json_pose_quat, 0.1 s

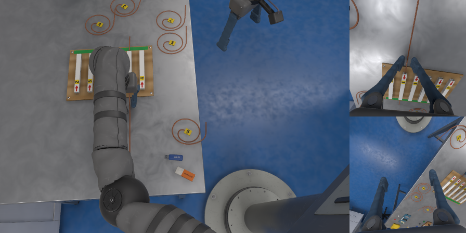R 536 -180 199, 0 0 -100, 0 100 0, 124. L 656 174 32, -1 0 -100, 63 77 0, 18. Camera 277 285 898, 26 -21 -94, -67 -74 -2
{"right": {"position": [0.536, -0.180, 0.199], "rotation": [0.000, 0.001, 1.000, 0.000], "gripper": 0.124}, "left": {"position": [0.656, 0.174, 0.032], "rotation": [0.002, -0.335, -0.942, 0.001], "gripper": 0.018}}

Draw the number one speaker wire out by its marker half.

{"left": {"position": [0.657, 0.174, 0.016], "rotation": [0.002, -0.335, -0.942, 0.002]}}
